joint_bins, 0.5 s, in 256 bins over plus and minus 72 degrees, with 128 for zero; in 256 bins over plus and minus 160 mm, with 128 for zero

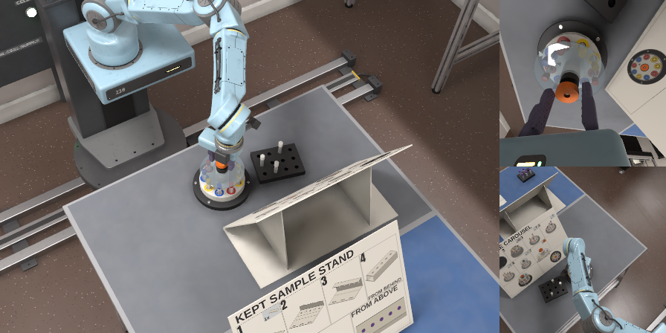R joints -35 64 -70 73 30 96 0, 679 46 116, 1 0 -100, 87 49 1, 44. Torso joints 484. Camera 1476 -425 1445, -47 32 -82, 52 85 3

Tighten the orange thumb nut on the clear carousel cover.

131 111 156 138 112 104 41 156 128
